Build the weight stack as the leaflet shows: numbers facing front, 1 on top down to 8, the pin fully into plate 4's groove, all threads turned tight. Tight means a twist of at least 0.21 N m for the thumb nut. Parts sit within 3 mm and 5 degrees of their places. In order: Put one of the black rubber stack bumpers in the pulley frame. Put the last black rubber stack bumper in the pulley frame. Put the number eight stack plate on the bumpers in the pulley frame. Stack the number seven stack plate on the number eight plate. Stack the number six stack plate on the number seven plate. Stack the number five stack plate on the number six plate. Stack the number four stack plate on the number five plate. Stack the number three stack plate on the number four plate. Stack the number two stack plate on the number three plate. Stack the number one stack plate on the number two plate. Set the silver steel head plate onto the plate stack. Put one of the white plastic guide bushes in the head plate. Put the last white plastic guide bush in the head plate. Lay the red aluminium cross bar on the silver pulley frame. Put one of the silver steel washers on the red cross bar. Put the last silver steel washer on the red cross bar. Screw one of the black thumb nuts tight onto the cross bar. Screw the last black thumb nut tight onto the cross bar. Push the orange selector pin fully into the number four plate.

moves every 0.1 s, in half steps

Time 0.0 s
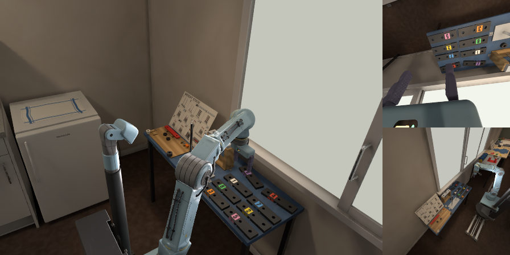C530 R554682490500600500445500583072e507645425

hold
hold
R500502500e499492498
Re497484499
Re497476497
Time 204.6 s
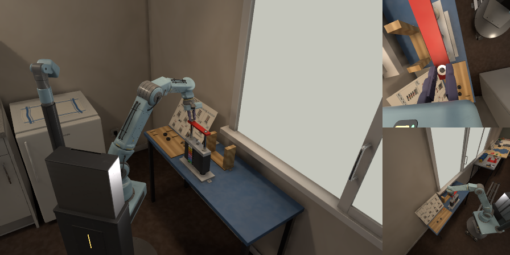C530 R506698607517594472412501452018e455634554

R500512500
hold
hold
hold
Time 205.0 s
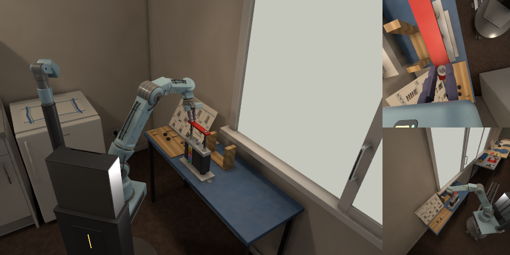C530 R506699608517595472412501452018e455634554

R497504497498502501510
R494502496
R494502496
hold
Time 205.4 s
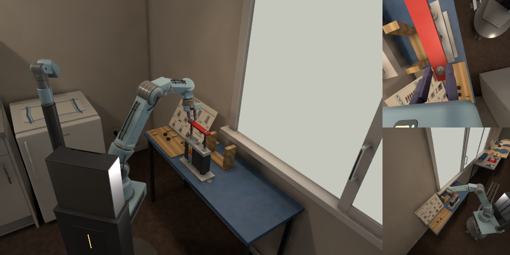C530 R505699607516594471412501453028e455633554

hold
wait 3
R493484509501498502500
R485476521503494501512
R472502546505488502500
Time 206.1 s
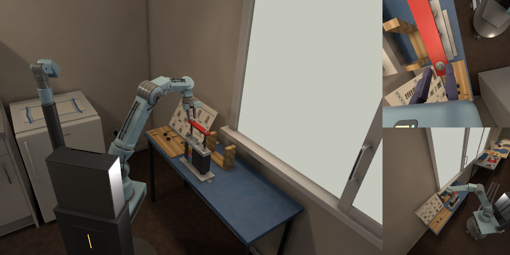C530 R503696609516595472413501451031e454633555

R459540567507484506500
R451560579507482506500
R448562578509482505500
R448566578509482507500
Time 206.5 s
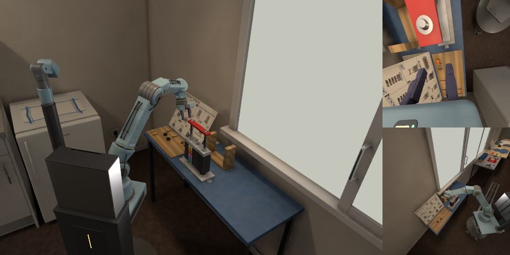C530 R494707625516597479420500440040e455638563

R451572575509482507500
R454578571509480507500
R456582566508480508500
R461586562508482508500
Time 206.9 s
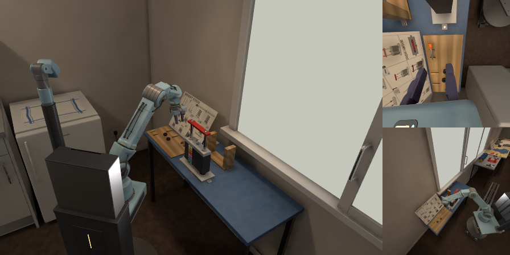C530 R484721638513598486428500431040e458646573

R462586559508482508500e523550545
R460590560508482508500
R462588559508482508500
R461588557508480508500
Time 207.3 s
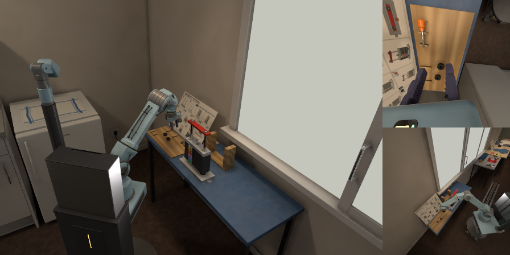C530 R476740652509599493438500421040e461658583

R463586557506482508500
R463586557506482510500
R464580554506482508500
R472564542505486507500
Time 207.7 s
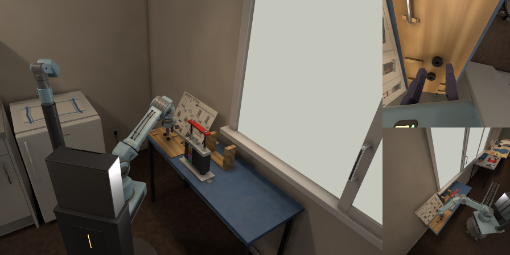C530 R467761665502600498451499413040e462672594

R478546531504490505500
R491522515
hold
R500498500500500500500
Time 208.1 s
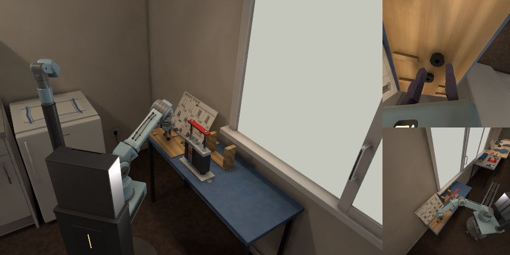C530 R464767670500600500455500411040e462678598

hold
R500500500
R500504500500502500500
R502516499500510500500
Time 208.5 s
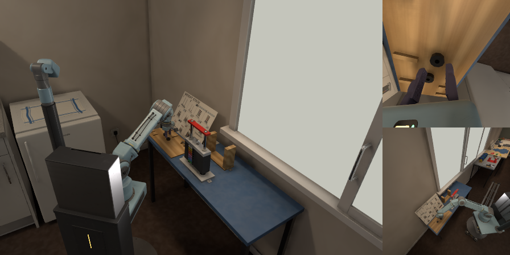C530 R464768670500600500454500411040e462678598

R501530497500516500500
R499538498500512500500
R500536500500504500492
R503522503
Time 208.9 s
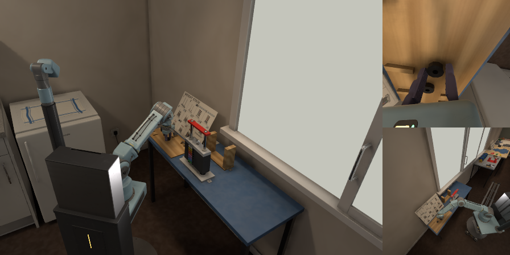C530 R464775669499600500448499415033e462682599

R505508507
hold
hold
hold
R501500502500500500468
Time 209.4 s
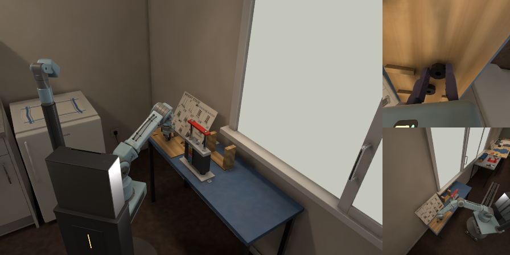C530 R465775670500600500448499415032e462684600

hold
R500500500
hold
hold
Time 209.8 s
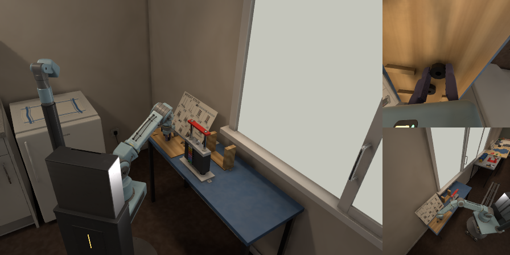C530 R465775670500600500448499415029e462684600

hold
hold
hold
R501476497
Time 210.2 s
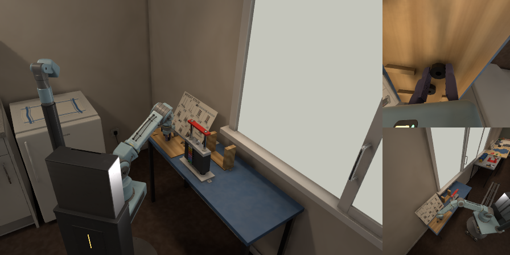C530 R465775670499600499448499415028e462684600

R503448492
R509424475500496500500e509442464
R512416456500492500500e515428448
R517410441500490500500e516420439
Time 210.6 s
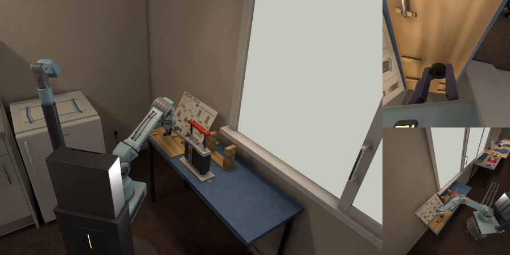C530 R467759663500600500451500413028e463672593

R517410437500488500500e511418433
R518410434498488501500e507424430
R518412434498488501500
R521412435498488501500
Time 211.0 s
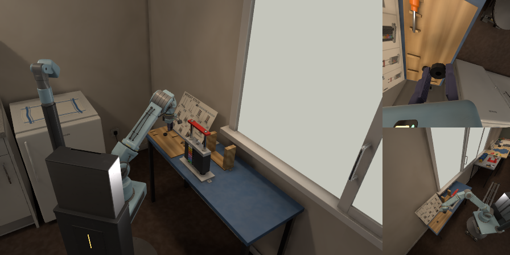C530 R470742651500600500458500409028e465655578

R519412436500488500500
R519412436500488500500
R518410434499488503500
R522412432499488503500
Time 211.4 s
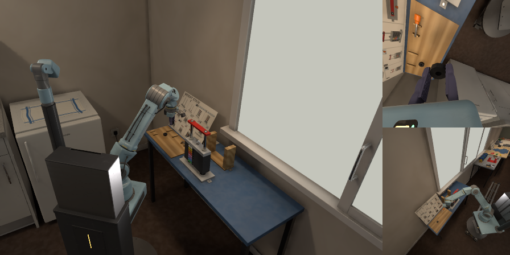C530 R474722637500600500467500406028e463642562

R524414434500488500500
R530418431500488500500
R535424429498488501500
R546432424498486501500
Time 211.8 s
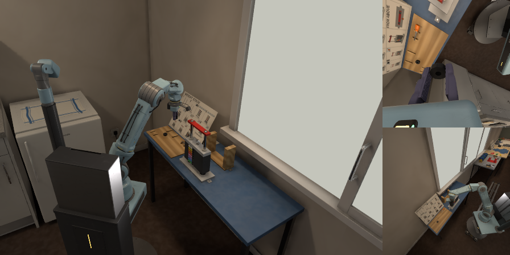C530 R482703620500600500477500403028e457632547

R553442424500486500500e490476439
R563454424500488500500
R570464423500488500500
R575474425500486500500
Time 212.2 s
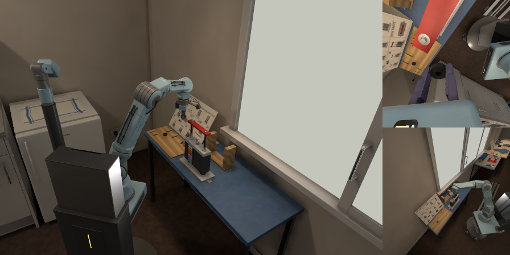C530 R496693603500600500487500401028e455628535

R579484424500486500500
R584494426498488501500
R585498430498488501500
R584500432500488500500
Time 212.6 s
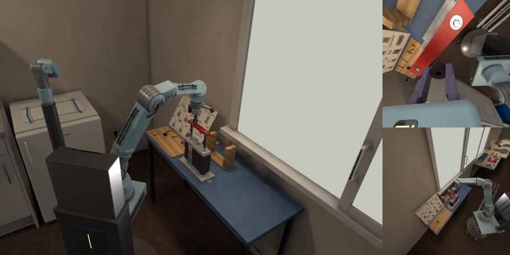C530 R512692589500600500496500400028e460629528

R579500435500490500500
R565500447500492500500
R544502464500494500500
R521500483
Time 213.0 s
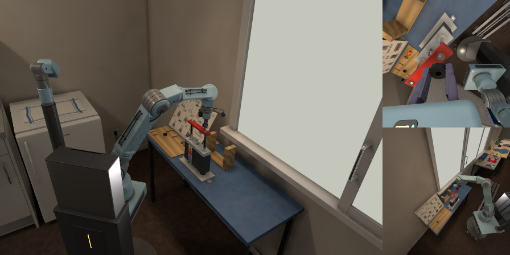C530 R526692577500600500502500400028e465631524

hold
hold
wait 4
R498502501
hold
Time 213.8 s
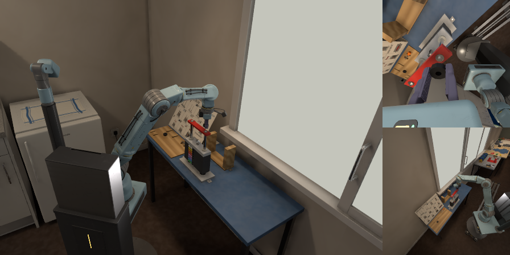C530 R526692577500600500502500400028e466632523

hold
hold
R503502501
R504506500
R504510500
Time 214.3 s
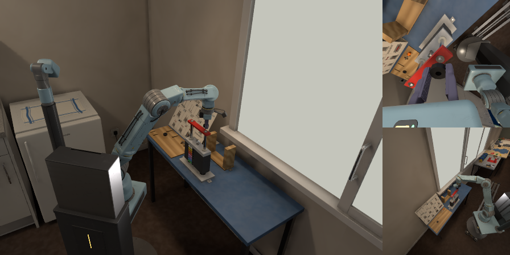C530 R527693577500600500502500400028e466632524

R502510499
R500510500
R500512500e508504492
R500512500
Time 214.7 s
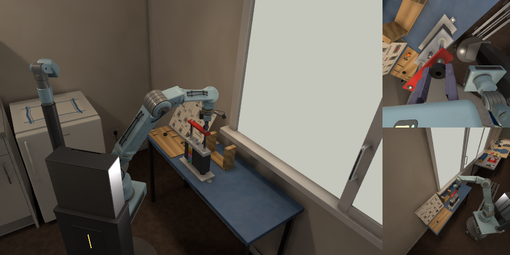C530 R527695577500600500502500400028e467633523

R500512500
R499510503
R500510500
R500510500
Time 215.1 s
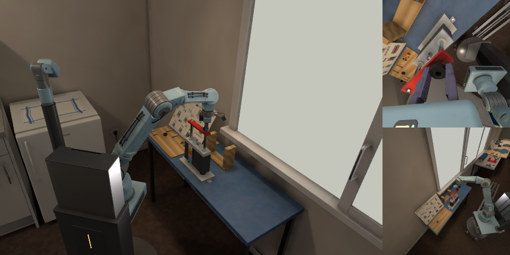C530 R527697577499600500502500400028e468633523

R503508501
R500500500
hold
hold
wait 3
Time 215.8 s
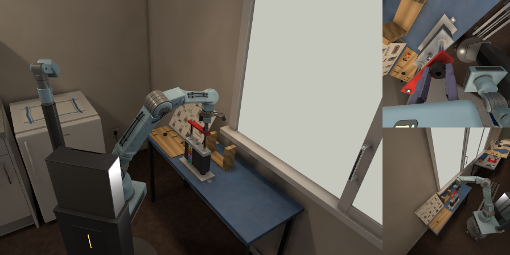C530 R527698577500600500502500400028e468633523

R496500500500542500500
R492500501501586497500
R489500505501602497500
R490500506499602498500
